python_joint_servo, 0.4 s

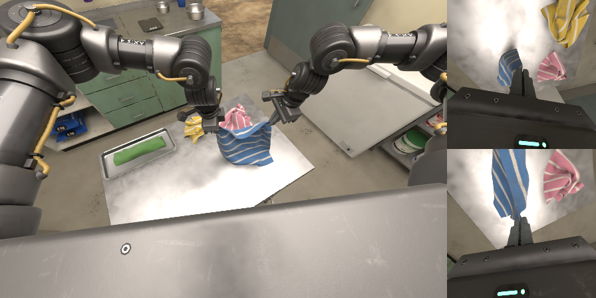R joints 98 44 -102 120 -71 -4 65, 485 -237 1063, 14 14 -98, 97 16 16, 2. L joints 98 2 -102 102 -70 -4 93, 478 -15 1055, 14 -15 -98, 98 -10 15, 2. Torso joints 855. Base. Head -7 60. Camera 116 3 1535, 49 -7 -87, -12 -99 1
right.servo_j([1.711, 0.769, -1.784, 2.091, -1.241, -0.064, 1.134])
right.gripper.move(0.002)
left.servo_j([1.706, 0.040, -1.782, 1.784, -1.227, -0.071, 1.628])
left.gripper.move(0.002)
torso.move(0.855)
base.move(0.000, 0.000, 0.000)
head.move(-0.122, 1.050)

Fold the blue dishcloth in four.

right.servo_j([1.877, 0.644, -1.862, 2.196, -1.225, -0.042, 1.526])
right.gripper.move(0.000)
left.servo_j([1.857, 0.100, -1.811, 1.958, -1.227, -0.025, 1.845])
left.gripper.move(0.000)
torso.move(0.856)
